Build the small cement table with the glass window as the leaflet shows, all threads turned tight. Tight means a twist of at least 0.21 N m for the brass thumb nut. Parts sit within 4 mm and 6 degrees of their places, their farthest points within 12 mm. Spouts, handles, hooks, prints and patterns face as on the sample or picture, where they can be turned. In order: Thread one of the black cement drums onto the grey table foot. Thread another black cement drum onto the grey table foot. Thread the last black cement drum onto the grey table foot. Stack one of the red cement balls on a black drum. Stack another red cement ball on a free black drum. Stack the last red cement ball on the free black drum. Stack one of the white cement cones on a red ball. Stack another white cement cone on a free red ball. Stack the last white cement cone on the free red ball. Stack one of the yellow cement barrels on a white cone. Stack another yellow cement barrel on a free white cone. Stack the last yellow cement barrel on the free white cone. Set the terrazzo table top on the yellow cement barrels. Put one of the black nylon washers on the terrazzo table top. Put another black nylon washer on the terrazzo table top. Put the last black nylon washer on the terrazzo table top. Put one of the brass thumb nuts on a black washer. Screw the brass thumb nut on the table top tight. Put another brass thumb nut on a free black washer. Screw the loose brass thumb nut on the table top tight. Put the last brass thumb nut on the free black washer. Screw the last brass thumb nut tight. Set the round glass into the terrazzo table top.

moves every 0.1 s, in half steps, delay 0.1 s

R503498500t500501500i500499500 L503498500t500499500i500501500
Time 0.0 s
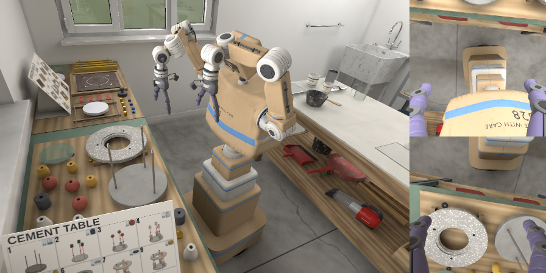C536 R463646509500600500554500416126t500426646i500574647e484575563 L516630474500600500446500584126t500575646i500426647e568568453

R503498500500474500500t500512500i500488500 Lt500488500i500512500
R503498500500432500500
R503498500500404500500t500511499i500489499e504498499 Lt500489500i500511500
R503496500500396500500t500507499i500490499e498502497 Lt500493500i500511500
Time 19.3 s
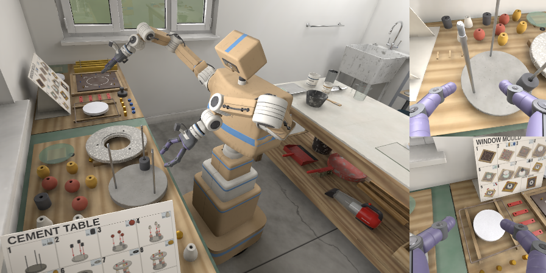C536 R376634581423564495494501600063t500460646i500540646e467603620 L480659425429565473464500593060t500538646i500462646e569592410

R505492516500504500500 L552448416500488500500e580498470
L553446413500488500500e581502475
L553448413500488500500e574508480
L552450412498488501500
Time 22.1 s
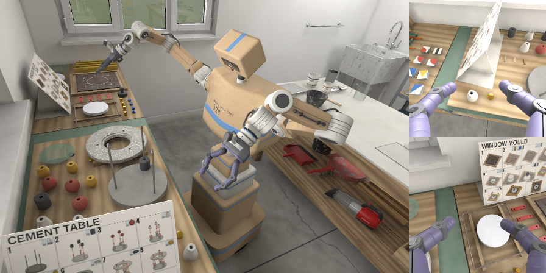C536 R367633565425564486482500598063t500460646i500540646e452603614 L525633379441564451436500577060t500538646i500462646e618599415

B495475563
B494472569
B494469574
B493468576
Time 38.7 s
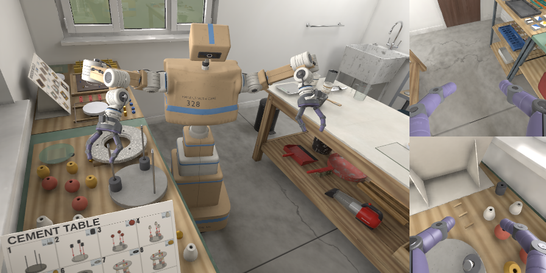C536 R419649412486564424402500518064t500459646i500540647e394607504 L626633458512564424401500485060t500538646i500462646e643599556

R410454492500520500500
R402460516500518500500
R403460530500514500500
R415464536500510500500
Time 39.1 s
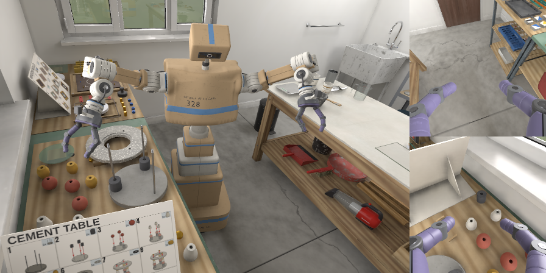C536 R400640411477565427405501530064t500459646i500540647e391606508 L626633458512564424401500485060t500538646i500462646e643599556

R426466535500508500500
R447474527500506503500
R470484517500504503500
R484490509
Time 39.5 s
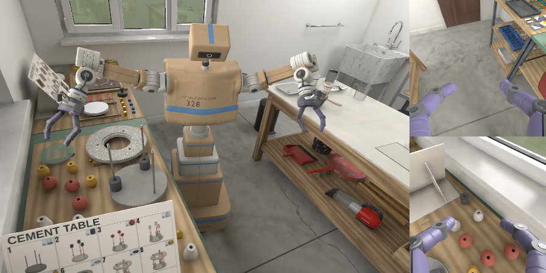C536 R386634417474564428406500535064t500459646i500540647e387607513 L626633458512564424401500485060t500538646i500462646e643599556

hold
hold
hold
B502500500
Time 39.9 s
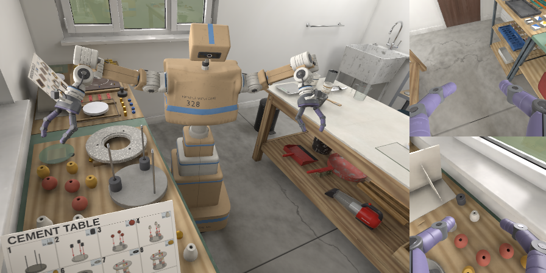C536 R385633417473564428406500535064t500459646i500540647e387607513 L626633458512564424401500485060t500538646i500462646e643599556

B507502500
B514504500
R504498499 B522505501
B530507501
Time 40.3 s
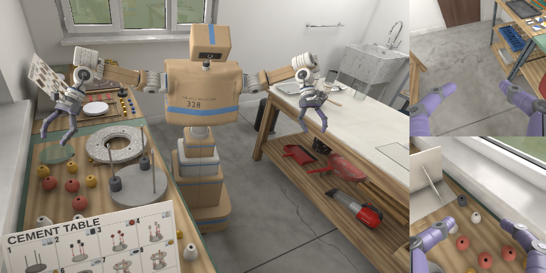C536 R387633412473564428406500535064t500459646i500540647e390607507 L628633453512564424401500484060t500538646i500462646e646599551

B535508500
B541510500
B544510501
B545511501
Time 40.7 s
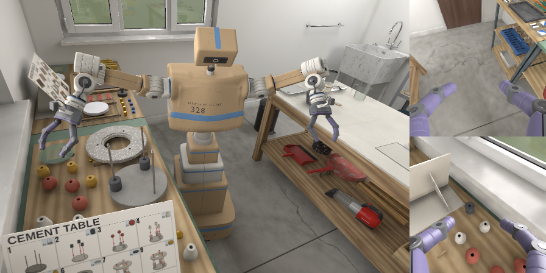C536 R394634396473564428406500535064t500459646i500540647e396607492 L635633438512564424401500484060t500538646i500462646e652599536

B546511500
B545511500
B542510500
B538509501
